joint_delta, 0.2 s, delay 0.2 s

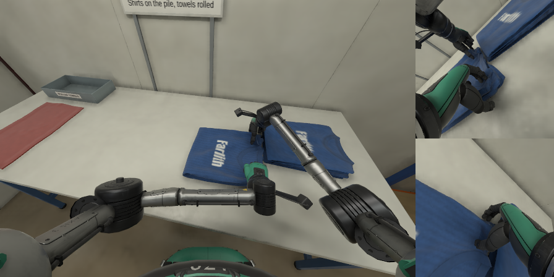R joints 40 22 -30 77 17 -76 35, 601 -214 825, -14 3 -99, 97 -22 -14, 59, tips 15 10 124, 24 84 125, 6 84 125, -10 40 66, -22 39 60. L joints 48 1 -88 95 -1 -83 77, 371 -179 824, 14 -4 -99, -96 26 -15, 59, tips 15 -10 124, 24 -84 125, 6 -84 125, -10 -40 66, -22 -39 59. Torso joints 290. Base. Head 0 43. Camera 117 0 1344, 67 0 -74, 0 -100 0

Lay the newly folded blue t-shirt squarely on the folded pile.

R497500499497498506501500t500500500i500500500m500500500r500500499l500500500 L497499498492496507502499t500501500i500500500m500500500r500500499l500500499 B500500500 E499500
